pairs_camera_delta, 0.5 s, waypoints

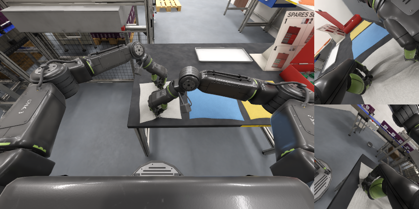R 1 38 529, 0 57 82, -100 0 0, 0, tips 15 41 122, 21 47 125, 7 44 124, -13 47 122, -28 49 109. L 13 -104 628, 1 57 82, -100 1 0, 0, tips 18 -42 122, 27 -52 125, 3 -44 124, -12 -47 122, -28 -49 109. Base. Head 0 55. Camera 471, 0 -57 -82

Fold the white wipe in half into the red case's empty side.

R: position x=+1 y=-8 z=-10 thumb thumb_x=+4 thumb_y=+21 thumb_z=-9 index index_x=-2 index_y=-14 index_z=-8 middle middle_x=-2 middle_y=-5 middle_z=-3 ring ring_x=+0 ring_y=+1 ring_z=+0 little little_x=+1 little_y=+0 little_z=+0 | L: position x=-1 y=-6 z=-9 rotation rx=-0.1 ry=-0.1 rz=+0.0 thumb thumb_x=+0 thumb_y=-23 thumb_z=-11 index index_x=-8 index_y=+17 index_z=-7 middle middle_x=+1 middle_y=+5 middle_z=-3 ring ring_x=+0 ring_y=+0 ring_z=+0 little little_x=+0 little_y=+0 little_z=+0 | base forward=+0 left=+0 turn_left=+0.0 | head pan=+0.1 tilt=-0.1
